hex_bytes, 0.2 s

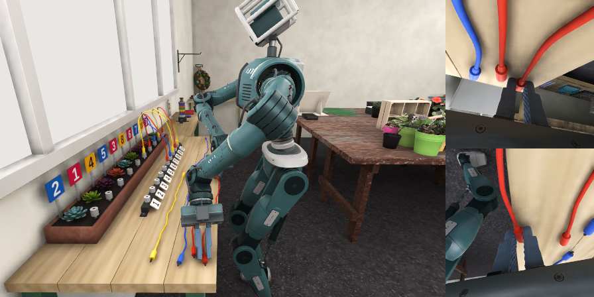R -19 451 940, -10 87 48, -98 -1 -18, 12. L -42 450 479, 11 70 -70, 99 0 16, 12. Base. Camera 466, 0 33 94, 100 -1 0

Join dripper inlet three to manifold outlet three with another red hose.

800800800800800800FFC800800800800800800FF1800800800
